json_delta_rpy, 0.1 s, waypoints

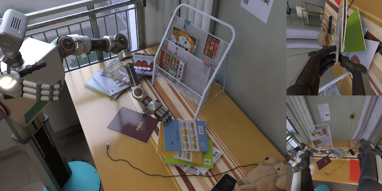R 420 -145 856, 50 80 -33, 85 -53 -3, 126, tips 0 -75 145, 23 74 147, 0 74 147, -23 74 147. L 625 353 174, 87 -19 -46, -45 9 -89, 0, tips 0 14 143, 23 -3 146, 0 -3 145, -23 -4 145. Base. Camera 1005 -575 1444, -34 60 -72, 89 45 -4

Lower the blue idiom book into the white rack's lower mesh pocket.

{"right": {"position": {"x": -0.7, "y": 0.0, "z": -0.4}}, "left": {"position": {"x": 43.5, "y": -7.6, "z": 82.2}, "rotation": {"roll": 0.1, "pitch": -0.2, "yaw": 0.0}, "thumb": {"thumb_x": 0.0, "thumb_y": -24.1, "thumb_z": -13.5}, "index": {"index_x": 0.0, "index_y": 17.9, "index_z": -9.9}, "middle": {"middle_x": 0.0, "middle_y": 14.0, "middle_z": -7.0}, "ring": {"ring_x": 0.0, "ring_y": 14.1, "ring_z": -8.0}}, "base": {"forward": 0.2, "left": 0.1, "turn_left": 0.0}}
